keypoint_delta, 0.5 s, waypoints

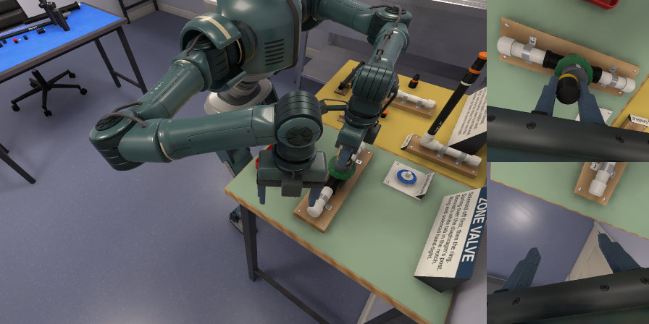R 62 456 276, 0 100 0, 100 0 -9, 86. L 224 506 423, 0 100 1, 54 -1 84, 29. Base. Camera 638, -4 77 63, 100 6 0

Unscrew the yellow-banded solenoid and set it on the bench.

R500500500 L500499501464501475537500523 B500500500
